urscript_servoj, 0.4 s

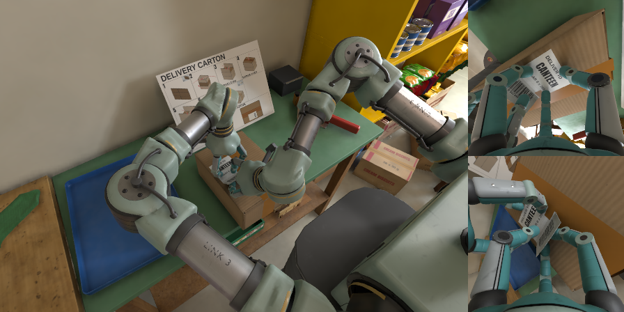R joints 112 -8 -109 114 -147 100 96, 456 104 135, 67 2 -75, -74 -2 -67, 22, tips 0 -21 146, 11 8 143, -20 9 145. L joints 102 26 -98 93 -113 104 34, 519 107 130, 0 0 -100, 100 2 0, 50, tips 0 33 146, 28 -16 146, -29 -17 147. Torso joints 271. Base. Camera 125 335 733, 52 -35 -78, -57 -82 -2
servoj([1.9520, -0.1413, -1.9100, 1.9981, -2.5586, 1.7518, 1.6669]) # right
rq_move(216) # right
set_thumb([0.000, -0.021, 0.146]) # right
set_index([0.011, 0.008, 0.143]) # right
set_middle([-0.020, 0.009, 0.145]) # right
servoj([1.7717, 0.4455, -1.7149, 1.6177, -1.9669, 1.8228, 0.5967]) # left
rq_move(165) # left
set_thumb([0.000, 0.033, 0.146]) # left
set_index([0.028, -0.016, 0.146]) # left
set_middle([-0.029, -0.017, 0.147]) # left
set_torso([0.271])
set_base([0.000, 0.000, 0.0000])

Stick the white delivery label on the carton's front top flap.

servoj([1.9520, -0.1370, -1.9118, 1.9990, -2.5554, 1.7531, 1.6651]) # right
rq_move(186) # right
set_thumb([0.000, -0.024, 0.146]) # right
set_index([0.031, 0.015, 0.148]) # right
set_middle([-0.022, 0.011, 0.146]) # right
servoj([1.7507, 0.4468, -1.7178, 1.6230, -1.9764, 1.8045, 0.6098]) # left
rq_move(163) # left
set_thumb([0.000, 0.033, 0.147]) # left
set_index([0.027, -0.020, 0.148]) # left
set_middle([-0.027, -0.018, 0.147]) # left
set_base([0.000, 0.000, -0.0003])
